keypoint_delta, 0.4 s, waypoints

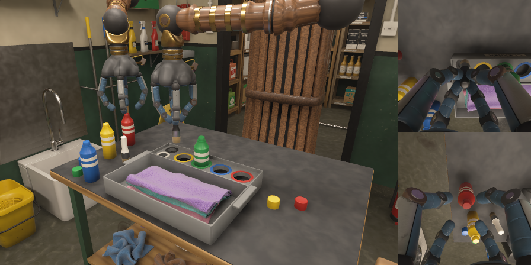R -270 275 958, 0 100 0, 19 -1 -98, 68, tips 0 -44 179, 43 0 179, 0 44 179, -43 0 179. L -76 274 816, 1 100 0, 98 -1 18, 13, tips 0 17 178, 16 0 180, 0 -15 179, -16 -1 180. Base. Camera 428, 0 37 93, 100 0 0

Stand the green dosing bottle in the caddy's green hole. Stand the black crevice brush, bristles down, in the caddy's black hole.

R500508499500500505501500497t500499500i500500500m500500500r499500500 L486516495485500497509500502t500492496i487499493m500513493r513499494 B500500500
